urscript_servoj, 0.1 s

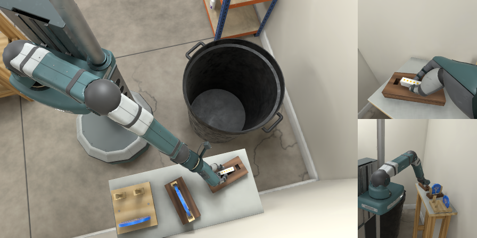R joints -82 69 76 -20 57, 133 748 929, -43 53 -73, 77 64 0, 5, tips 15 32 125, 15 60 126, 6 44 73. Torso joints 773. Base. Camera 255 607 1994, -24 -10 -97, -36 93 -1
servoj([-1.4255, 1.2119, 1.3219, -0.3416, 0.9948])
rq_move(242)
set_thumb([0.015, 0.032, 0.125])
set_index([0.015, 0.060, 0.126])
set_middle([0.006, 0.044, 0.073])
set_torso([0.773])
set_base([0.000, 0.000, 0.0000])

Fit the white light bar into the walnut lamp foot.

servoj([-1.4254, 1.1815, 1.3438, -0.3336, 0.9948])
rq_move(252)
set_thumb([0.015, 0.035, 0.124])
set_index([0.015, 0.058, 0.125])
set_middle([0.006, 0.044, 0.072])
